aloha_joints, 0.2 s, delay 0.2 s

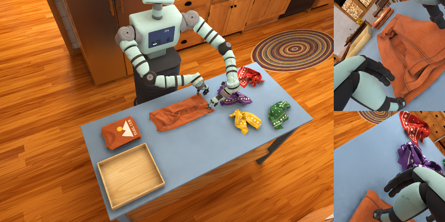R joints 68 5 -62 69 87 -74 4, 434 156 878, -1 -12 -99, 8 99 -13, 34, tips 12 16 105, 18 63 105, 4 63 106. L joints 61 44 -58 60 135 -73 -55, 562 169 878, 1 -12 -99, -9 99 -12, 34, tips 13 -16 104, 18 -63 105, 4 -63 106. Torso joints 284. Base. Camera 1210 -522 2098, -50 27 -82, 43 90 3
[1.060, 0.763, -1.009, 1.049, 2.361, -1.267, -0.952, 0.42, 0.013, -0.016, 0.104, 0.018, -0.063, 0.105, 0.004, -0.063, 0.106, 1.192, 0.094, -1.086, 1.205, 1.514, -1.296, 0.075, 0.42, 0.012, 0.016, 0.105, 0.018, 0.063, 0.105, 0.004, 0.063, 0.106, 0.284, 0.000, 0.000, 0.000]

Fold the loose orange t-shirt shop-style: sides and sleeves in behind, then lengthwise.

[1.039, 0.742, -1.009, 1.017, 2.356, -1.255, -0.992, 0.43, 0.013, -0.016, 0.105, 0.018, -0.063, 0.105, 0.004, -0.063, 0.106, 1.168, 0.074, -1.096, 1.165, 1.489, -1.260, 0.037, 0.42, 0.012, 0.016, 0.105, 0.018, 0.063, 0.105, 0.004, 0.063, 0.106, 0.284, 0.000, 0.000, 0.000]
